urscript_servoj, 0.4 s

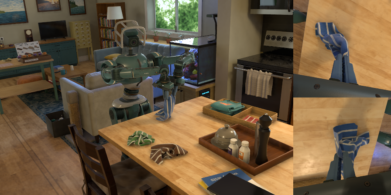R joints 102 18 -94 71 113 -91 -49, 508 -46 180, -15 16 -98, -97 -22 12, 7. L joints 103 24 -94 84 111 -83 -18, 487 41 179, -7 -22 -97, 97 21 -12, 3. Torso joints 458. Base. Camera 1956 -1214 843, -77 54 -33, 58 81 -5
servoj([1.7747, 0.3180, -1.6405, 1.2455, 1.9758, -1.5906, -0.8484]) # right
rq_move(240) # right
servoj([1.7947, 0.4132, -1.6475, 1.4619, 1.9459, -1.4533, -0.3115]) # left
rq_move(248) # left
set_torso([0.458])
set_base([0.000, 0.000, 0.0000])

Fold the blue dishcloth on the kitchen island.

servoj([1.6962, 0.2091, -1.6537, 1.0187, 1.9366, -1.5835, -0.9643]) # right
rq_move(255) # right
servoj([1.7117, 0.3658, -1.6612, 1.2942, 1.9123, -1.4457, -0.4370]) # left
rq_move(254) # left
set_base([0.000, 0.000, -0.0001])
